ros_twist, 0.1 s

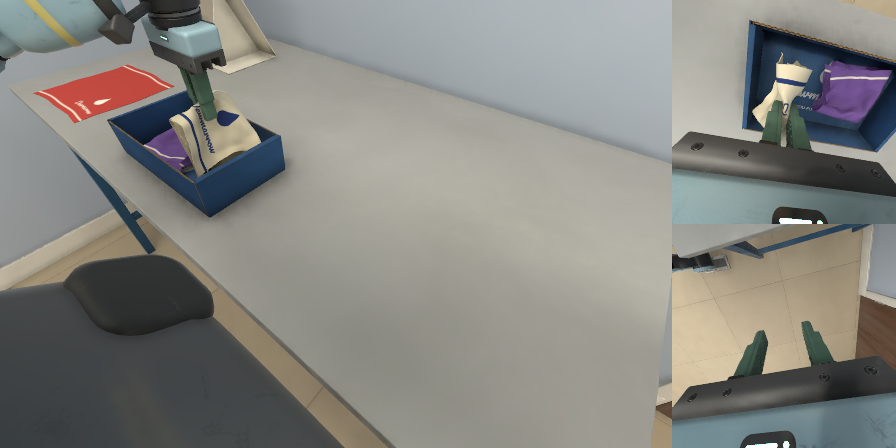R 466 -289 152, 1 0 -100, 100 -1 1, 46. L 444 509 139, 0 0 -100, 0 100 0, 8. Base. Head 40 47. Camera 220 51 374, 52 44 -73, 64 -77 0

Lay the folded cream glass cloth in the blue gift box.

right_twist: {linear: {x: 0.000, y: 0.000, z: 0.000}, angular: {x: 0.00, y: 0.00, z: 0.00}}
right_gripper: {position: 0.046}
left_twist: {linear: {x: 0.001, y: -0.025, z: -0.025}, angular: {x: 0.00, y: 0.00, z: 0.00}}
left_gripper: {position: 0.005}
cmd_vel: {linear: {x: 0.000, y: 0.000}, angular: {z: 0.00}}
head: {pan: 0.00, tilt: 0.00}
